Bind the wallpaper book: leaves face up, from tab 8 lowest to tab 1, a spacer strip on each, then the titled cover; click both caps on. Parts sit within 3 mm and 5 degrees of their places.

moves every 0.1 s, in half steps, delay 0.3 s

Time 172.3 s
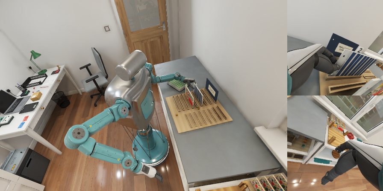C543 R467731315500600500593500462096t515488623i521606624m504606625e392634332 L579752513519536409402502481000t515459624i521448625m504448625e475730543

L501422503
L497412505497500501500
L496412509496500505500
L489420524491500511500
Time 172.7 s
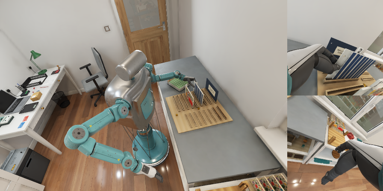C543 R467731315500600500593500462096t515488623i521606624m504606625e392634332 L579741513519536409402502481000t515460624i521448625m504448625e474726548

L480430539484500517500
L470438561477500527500
L461444579472500538500
L456454590469498543500
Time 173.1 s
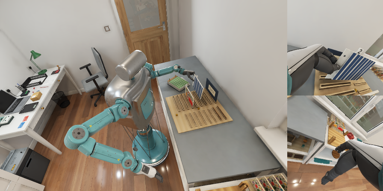C543 R467731315500600500593500462096t515488623i521606624m504606625e392634332 L576724518517532407402494480000t515459624i521448625m504448625e473719556

L453464593469498548500
L448480593470498550500
L445494591473498554500e485450533
L443510590477498555500e490450531
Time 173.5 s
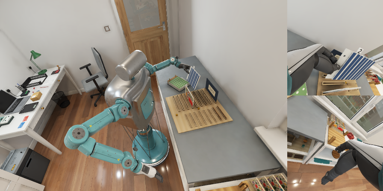C543 R467731315500600500593500462096t515488623i521606624m504606625e392634332 L567714536511516402409461484000t515459624i521448625m504448625e469710564

L440522587479498554500e496452527
L438536586483498556500
L436548581485498557500
L438562573489494557500
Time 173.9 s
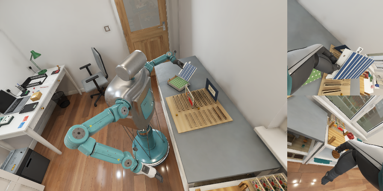C543 R467731315500600500593500462096t515488623i521606624m504606625e392634333 L555714554510502401432427492000t515459624i521448625m504448625e467700570

L440574563493492554500
L447582548495490548500
L455582535496490542500
L465576523499492535500
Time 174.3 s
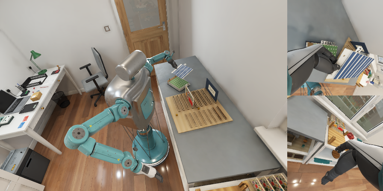C543 R467731315500600500593500462096t515488623i521606624m504606625e392634332 L543726569514498401466406497000t515460624i521448625m504448625e469693573

L473568516500494529500
L480558510501494522500
L488548508501496516500
L492534503504498511500
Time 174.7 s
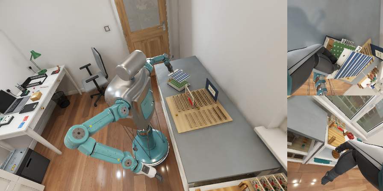C543 R467731315500600500593500462096t515488623i521606624m504606625e392634332 L535742575521501402492400497000t515460624i521448625m504449625e473694573

L497520501509498509500
L498508499516498509500
L500500500519500511500e477474511
L500498500512500508500
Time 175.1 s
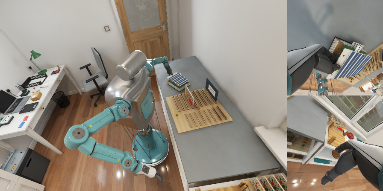C543 R467731315500600500593500462096t515488623i521606624m504606625e392634332 L533750576523506403502400494000t515460624i521448625m504449625e475696573

hold
L500500500500500500500
hold
hold
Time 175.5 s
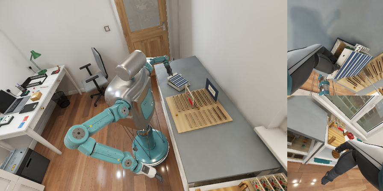C543 R467731315500600500593500462096t515488623i521606624m504606625e392634332 L533750576523516404507401486000t515460624i521448625m504449625e472692574

hold
L500504500502500496500t504463479i498527485
L500506500503500493500
L500508500
L501510498
L503510499
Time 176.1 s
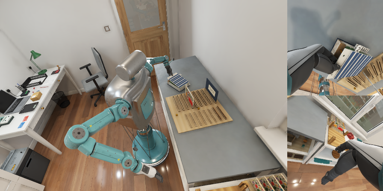C543 R467731315500600500593500462096t515488623i521606624m504606625e392634333 L533751576523517404505401484000t515460624i521448625m504449625e471693574

L500510500
L500508500
L500508500
L500506500
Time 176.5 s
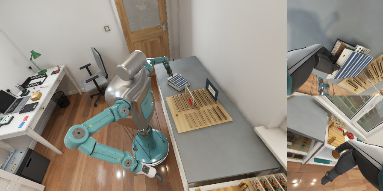C543 R467731315500600500593500462096t515488623i521606624m504606625e392634333 L534753576523516404504401484000t515460624i521448625m504449625e472694573

hold
L500502500502500501500
hold
hold
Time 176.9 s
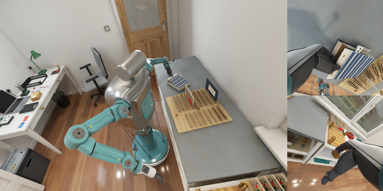C543 R467731315500600500593500462096t515488623i521606624m504606625e392634332 L533754576523516404504401484000t515460624i521449625m504449625e473694573

Lt502470485i498521489m501509495
L500500500502500501500t500489496i499507497m501503498
L500498500512500508500t500501500i500499500m500499500
L501496498522500515500t500501500i500499500m500499500
L501494498527500519500t500501500i500498500m500498500
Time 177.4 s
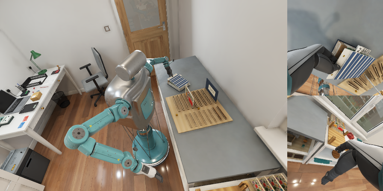C543 R467731315500600500593500462096t515488623i521606624m504606625e392634332 L533754576523518404505402483000t515461624i521449625m504449625e472694573

L500494500526500516500t500502500i500498500m500498500e484482506
L495496506516500509500t500505500i500493500m500493500
L490498513t500506500i500493500m500492500e495510497
L485498522501500503500t500503500i500495500e500512496
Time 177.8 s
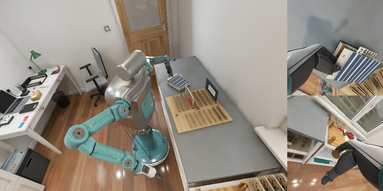C543 R467731315500600500593500462096t515488623i521606624m504606625e392634333 L533754576520536409516407466002t515463624i521446625m504446625e469689575

L480494528m500498500e499508497
L479484532e499496502
L480476528e496498500
L488482516
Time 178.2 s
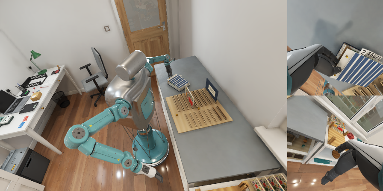C543 R467731315500600500593500462096t515488623i521606624m504606625e392634333 L531753581519539410518408464014t515468624i521439626m504438625e468690575

L495494506
hold
hold
hold
